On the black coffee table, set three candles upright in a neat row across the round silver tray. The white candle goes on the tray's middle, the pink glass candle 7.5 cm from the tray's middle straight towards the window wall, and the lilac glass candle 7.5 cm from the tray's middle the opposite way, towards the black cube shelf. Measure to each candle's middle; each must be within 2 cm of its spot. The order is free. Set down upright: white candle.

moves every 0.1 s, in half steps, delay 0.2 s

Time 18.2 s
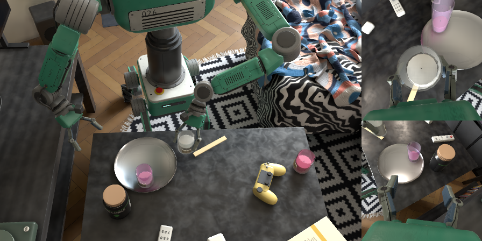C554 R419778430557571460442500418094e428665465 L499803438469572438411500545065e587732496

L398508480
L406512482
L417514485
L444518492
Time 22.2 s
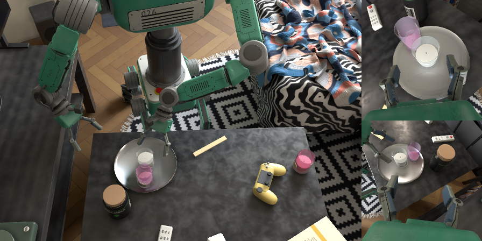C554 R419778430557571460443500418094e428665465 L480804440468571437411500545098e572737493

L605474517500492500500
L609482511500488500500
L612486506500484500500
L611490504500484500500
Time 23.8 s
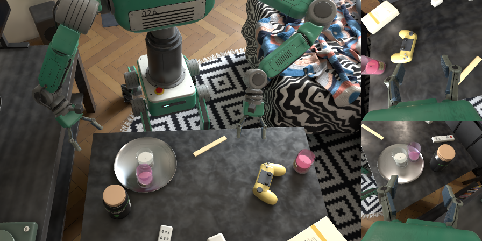C554 R419777430557571460443500418094e428665465 L573794443498570429400499501080e631722534

L609490501499484498500
L609494503498484500500
L607500503500484500500
L603506502500486500500e513502536
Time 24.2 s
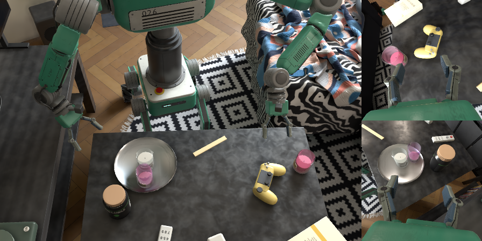C554 R419777430557571460443500418094e428665465 L600793443508570429401499488080e637719545

L588512502498490500500
L557520502
L526522503500498498500
L506514501
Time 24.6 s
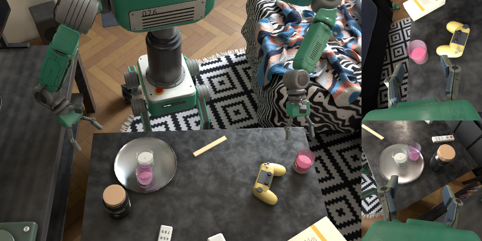C554 R419777430557571460442500418094e428665465 L617797443512570429402499482080e639720552

hold
hold
hold
hold
hold
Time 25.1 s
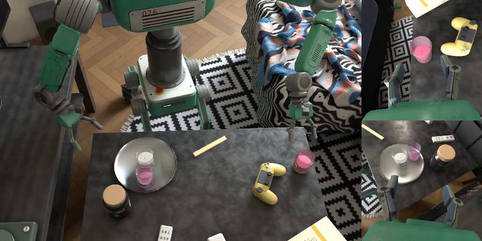C554 R419777430557571460443500418094e428665465 L617799444513570430402500481080e639721551

hold
L496496499
hold
L498496501
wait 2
L501512488
L505530474
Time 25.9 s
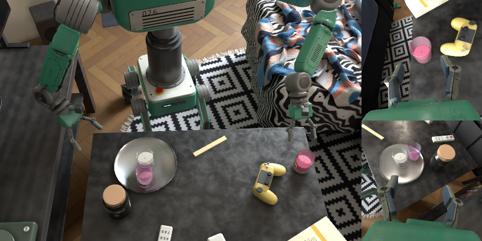C554 R419777430557571460443500418094e428665465 L617798443513570430402500481080e639721551

L507544458
L509550451
L509550451
L508542454
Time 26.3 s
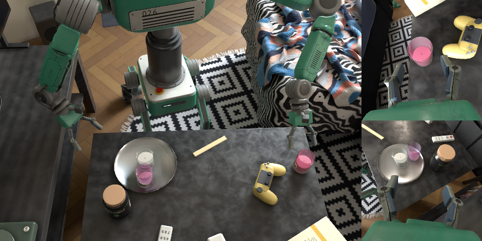C554 R419777430557571460442500418094e428665465 L618806436513570430402500482080e635726542

L505528466
L503518480498498500460
L502506490498498500460
L499502498500500500460
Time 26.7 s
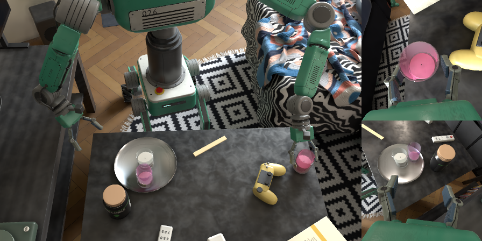C554 R419777430557572460443500418094e428665465 L620816427513570430402500481080e630731534

L500498500
L500496500500500500460
L498496501500500500460
L498496501500500500490
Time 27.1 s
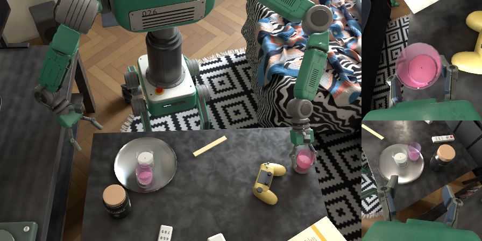C554 R419777430557571460443500418094e428665465 L620817426513570430402500481063e629731533

L498496501500500500490
L498496501500500500490
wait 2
L498474501
L498450501
L491422502
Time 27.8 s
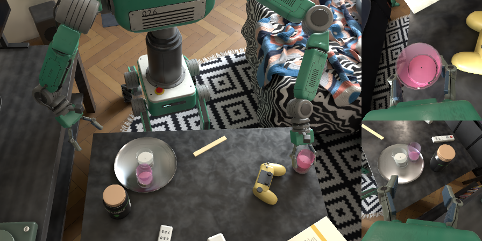C554 R419777430557572460443500418094e428665465 L620816426513570430402499481063e630730533

L474410504500502500500
L440426509500504500500
L410452514500506500500
L393474514500508498500
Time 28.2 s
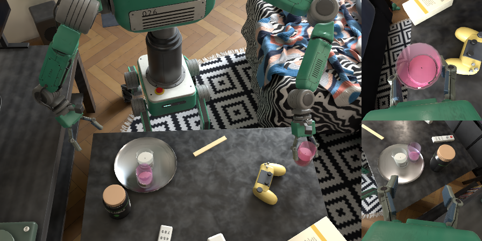C554 R419777430557571460442500418094e428665465 L611799428512570429401499483063e632720536

L391486513500510500500
L391494515500512500500
L390498517500514500500e480522472
L390500517500514500500e479520470
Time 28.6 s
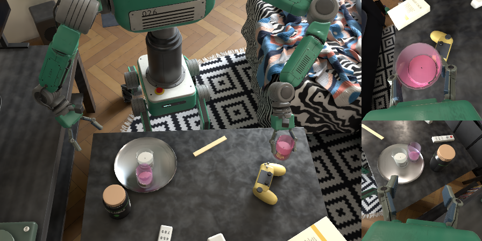C554 R419777430557571460443500418094e428665465 L591797431508570429401500489063e630721532

L391502515500514500500
L391502515498516500500
L390500517500516502500
L394502518500514500500
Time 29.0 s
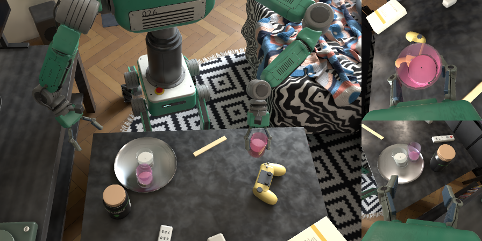C554 R419777430557571460442500418094e428665465 L564798435499570428400500502063e624725524

L393502516500514500500
L393502516500514500500
L392500518500516500500
L392500518500516500500
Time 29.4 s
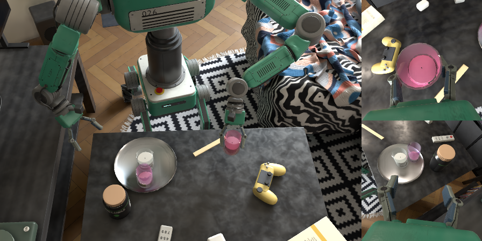C554 R419777430557571460442500418094e428665465 L540800438491570429401500512063e615728515

L392502518500514500500
L392502518500514500500
L393500516500514502500e435524463
L392500518500514502500e432526466
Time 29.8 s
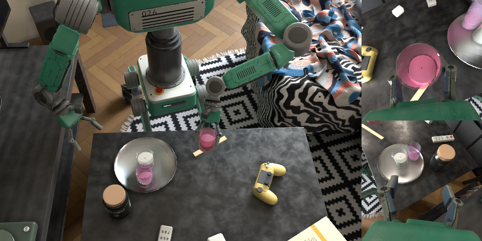C554 R419777430557571460442500418094e428665465 L519801441485570430402500522063e602731505

L394502518500514500500
L394502518500514500500
L394502518500514500500
L394504518498514500500
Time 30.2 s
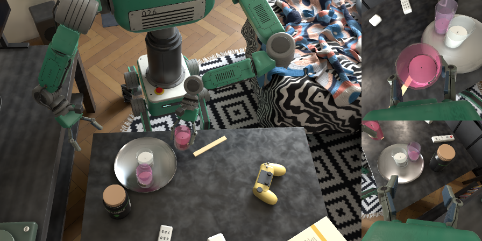C554 R419778430557571460442500418094e428665465 L496802445477570433405500532063e586736497

L397506517498514501500
L403510516500510502500
L414512515500506500500
L441516512500504500500
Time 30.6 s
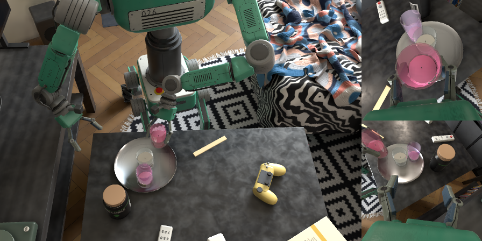C554 R419778430557571460442500418094e428665465 L473805448471570435409500541063e568740493

L469518509
L491510504500502502500
hold
hold
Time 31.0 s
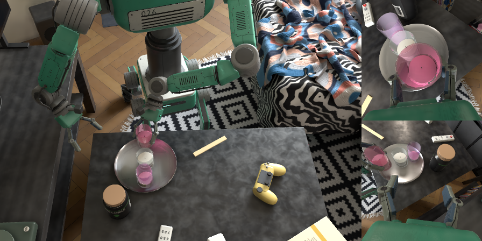C554 R419778430557571460443500418094e428665465 L463809450470570435410500543063e560743493

hold
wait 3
L503496503
hold
hold
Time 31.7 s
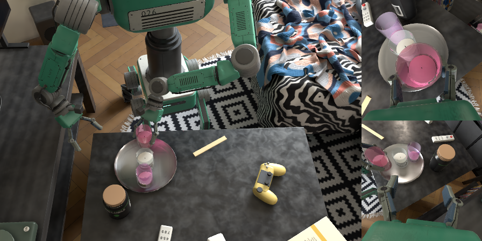C554 R419778430557571460443500418094e428665465 L464809450469570435410500543063e560743493

hold
L501504494
L503512488
L502520490
L502522492500498498500
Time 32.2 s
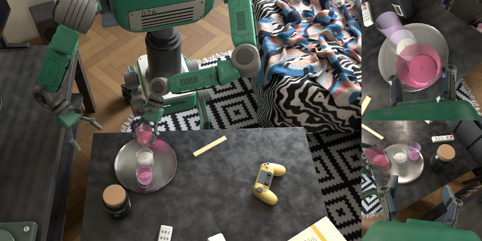C554 R419778430557571460443500418094e428665465 L464810449469570435410500543063e560744493

L501518496
L500512500498500500533
L501506502
L501500502500500500500
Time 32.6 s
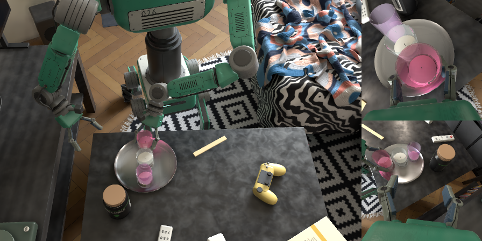C554 R419778430557571460443500418094e428665465 L464815447470570435409501542063e559747494

hold
hold
hold
hold
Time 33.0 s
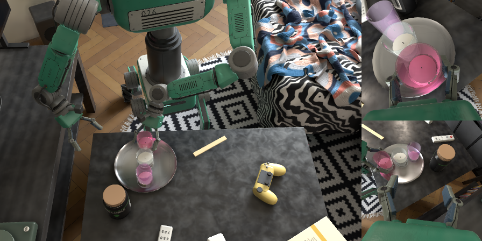C554 R419778430557571460443500418094e428665465 L464816447470570435409500542096e559747494

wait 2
L506482516
L513464530
L521442547
L528428559
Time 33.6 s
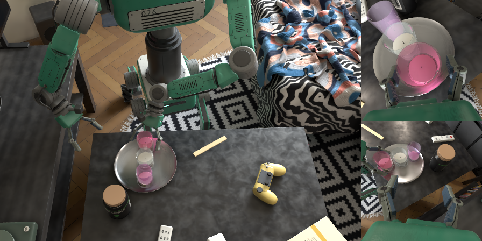C554 R419778430557571460443500418094e428665465 L465813449470570435409501542097e561745494

L529418565
L529414565
L528418561
L523426554
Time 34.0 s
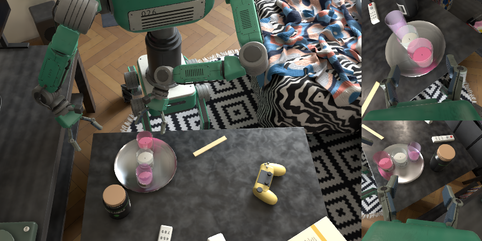C554 R419778430557571460443500418094e428665465 L471798462470570435409500542097e570737493

L518444542
L512462526
L507482514
hold
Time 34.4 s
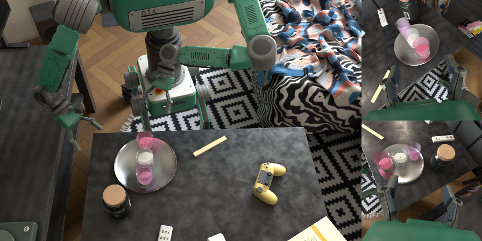C554 R419777430557571460443500418094e428665465 L476784472470570435409501542097e574731492

hold
L500496500
hold
hold
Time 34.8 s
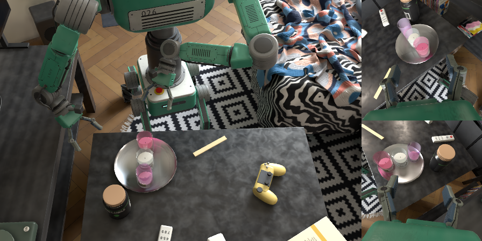C554 R419778430557571460443500418094e428665465 L476783473470570435409501542097e574731492

hold
hold
hold
hold
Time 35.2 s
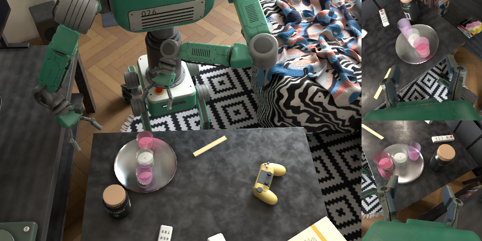C554 R419778430557571460443500418094e428665465 L476783473470570435409501542097e574731492

hold
hold
hold
hold
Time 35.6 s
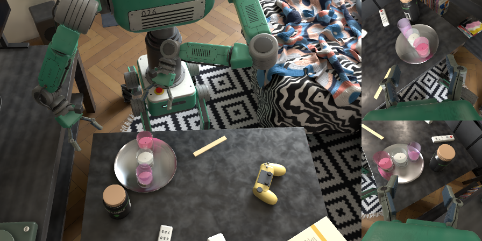C554 R419778430557571460443500418094e428665465 L476783473470570435409501542097e574731492

done
